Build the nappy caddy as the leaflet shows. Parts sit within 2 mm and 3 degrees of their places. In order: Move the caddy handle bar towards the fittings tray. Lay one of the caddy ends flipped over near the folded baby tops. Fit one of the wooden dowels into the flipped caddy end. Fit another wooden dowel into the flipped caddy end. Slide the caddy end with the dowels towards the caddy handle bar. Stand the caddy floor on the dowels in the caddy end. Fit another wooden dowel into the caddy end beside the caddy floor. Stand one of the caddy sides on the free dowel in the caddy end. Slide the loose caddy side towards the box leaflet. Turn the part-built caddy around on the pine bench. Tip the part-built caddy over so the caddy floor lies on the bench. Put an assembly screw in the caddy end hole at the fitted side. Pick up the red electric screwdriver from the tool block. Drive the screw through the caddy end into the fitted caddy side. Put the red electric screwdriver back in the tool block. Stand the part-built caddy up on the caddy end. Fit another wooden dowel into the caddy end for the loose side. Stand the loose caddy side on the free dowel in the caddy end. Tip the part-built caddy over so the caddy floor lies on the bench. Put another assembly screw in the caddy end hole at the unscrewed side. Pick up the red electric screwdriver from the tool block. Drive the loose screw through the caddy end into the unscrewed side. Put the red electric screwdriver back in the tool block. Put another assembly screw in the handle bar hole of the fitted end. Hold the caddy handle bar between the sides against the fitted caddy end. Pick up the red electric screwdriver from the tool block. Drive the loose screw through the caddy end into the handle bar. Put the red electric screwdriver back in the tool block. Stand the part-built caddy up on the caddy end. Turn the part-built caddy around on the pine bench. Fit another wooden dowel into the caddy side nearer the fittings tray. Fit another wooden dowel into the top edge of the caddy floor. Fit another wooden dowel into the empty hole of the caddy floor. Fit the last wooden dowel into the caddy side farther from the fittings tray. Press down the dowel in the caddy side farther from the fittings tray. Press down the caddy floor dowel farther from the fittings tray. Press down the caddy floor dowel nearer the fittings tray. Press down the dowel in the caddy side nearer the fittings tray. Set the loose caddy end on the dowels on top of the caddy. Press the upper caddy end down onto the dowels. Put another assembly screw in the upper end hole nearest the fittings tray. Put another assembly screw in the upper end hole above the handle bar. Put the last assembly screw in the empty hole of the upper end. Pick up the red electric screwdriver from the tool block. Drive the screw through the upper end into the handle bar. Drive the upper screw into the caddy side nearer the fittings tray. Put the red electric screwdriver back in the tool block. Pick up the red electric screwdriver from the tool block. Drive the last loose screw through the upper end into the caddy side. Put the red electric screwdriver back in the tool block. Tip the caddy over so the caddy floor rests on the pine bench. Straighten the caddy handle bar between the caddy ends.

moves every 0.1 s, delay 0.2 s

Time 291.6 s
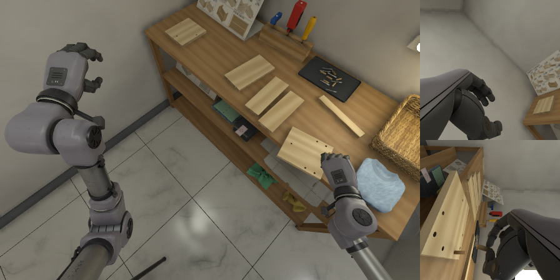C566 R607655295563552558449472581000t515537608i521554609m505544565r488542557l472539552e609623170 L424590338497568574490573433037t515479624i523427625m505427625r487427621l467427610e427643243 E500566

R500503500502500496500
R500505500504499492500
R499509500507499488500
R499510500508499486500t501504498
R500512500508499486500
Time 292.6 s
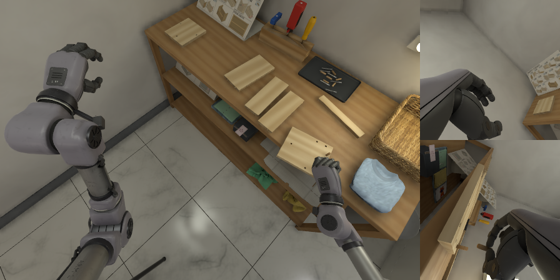C566 R607663295573517566438477575000t515537608i521554609m505544565r488542557l472539552e603630172 L424590338497568574490573432037t515479624i523427625m505427625r487427621l467427610e427643243 E500566

R500511500500500499500
R500504500
hold
hold
R500503500499500499500
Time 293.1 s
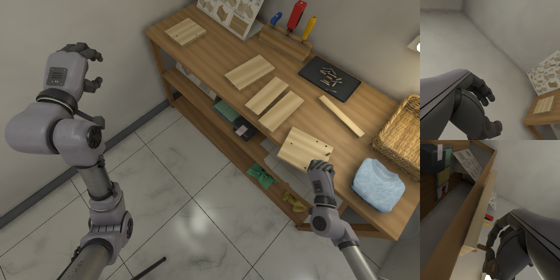C566 R607668295574515566437478575000t515537608i521554609m505544565r488542557l472539552e601632172 L424590338497568574490573433037t515479624i523427625m505427625r487427621l467427610e427643243 E500566

R500507500498499498500
R500507500
R500504500
R500502501
hold
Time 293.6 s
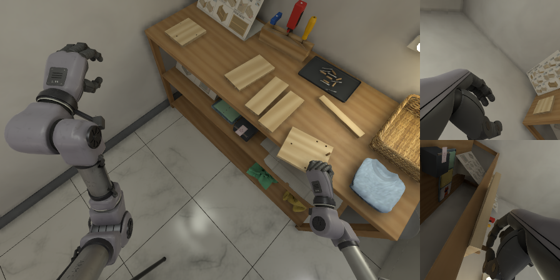C566 R607670295573515567436480574000t515537608i521554609m505544565r488542557l472539552e601632173 L424590338497568574490573433037t515479624i523427625m505427625r487427621l467427610e427643243 E500566

R501501502
hold
R501501502
hold
hold
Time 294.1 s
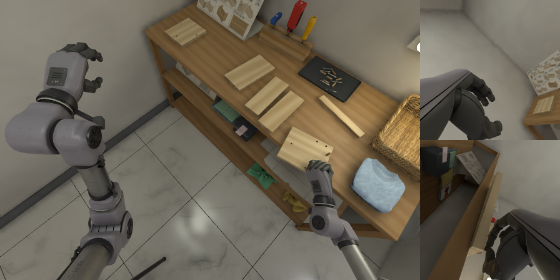C566 R607670295573515567436481574000t515537608i521554609m505544565r488542557l472539552e600633173 L424590338497568574490573433037t515479624i523427625m505427625r487427621l467427610e427643243 E500566

R500500499
hold
R500500499
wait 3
R499501499
R499502499
R499503499
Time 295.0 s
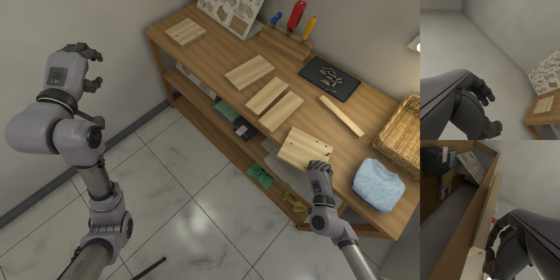C566 R607670295573515567436480574000t515537608i521554609m505544565r488542557l472539552e600633173 L424590338497568574490573433037t515479624i523427625m505427625r487427621l467427610e427643243 E500566

R500503500
hold
hold
hold
Rt501502499i500498499
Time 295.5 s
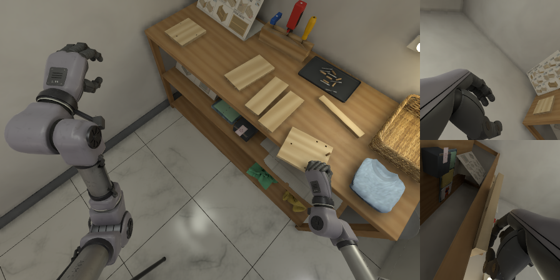C566 R607672295573515567436480574000t515536608i521554609m505544565r488542557l472539552e600633173 L424590338497568574490573432037t515479624i523427625m505427625r487427621l467427610e427643243 E500566

Rt501500500i500499500
Rt500499500i500501500
hold
Rt500498500i500502500
Rt500498500i500502500
Rt500495500i501507500m500500502r500499502l500499501
Rt501495500i501507500m500499505r500499505l500499504
Rm500500506r500498506l500499505
Rm500500506r500499505l500499505
Rm500500505r500499504
Rl500500502
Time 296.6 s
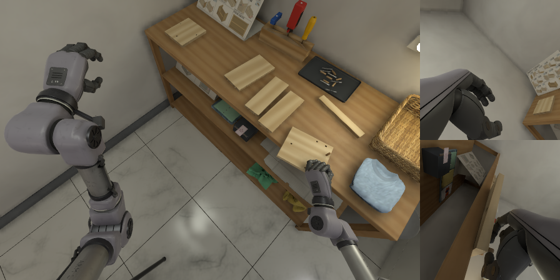C566 R607672295573515567436480574007t516530608i522562609m505543570r489541562l473538556e600633173 L424590338497568574490573433037t515479624i523427625m505427625r487427621l467427610e427643243 E500566

Rr500500502l500500501
Rl500500501
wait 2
R493495493
R486489487500501500500
R484478485
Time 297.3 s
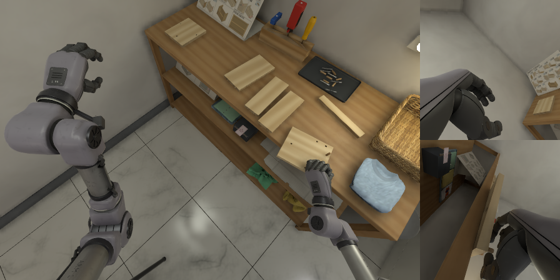C566 R607671295573515567436480574008t516530608i522562609m505543574r489540566l473538559e600633172 L424590338497568574490573433037t515479624i523427625m505427625r487427621l467427610e427643243 E500566

R486469488
R490466491
R493469493
R495476495
R496483497
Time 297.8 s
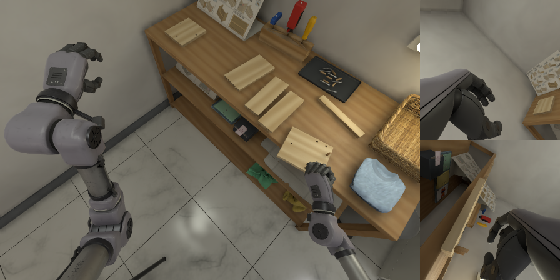C566 R600658289574515566437481575008t516530608i522562609m505543574r489540566l473538559e601628165 L424590338497568574490573433037t515479624i523427625m505427625r487427621l467427610e427643243 E500566

R498491499
hold
R500499500
hold
hold
hold
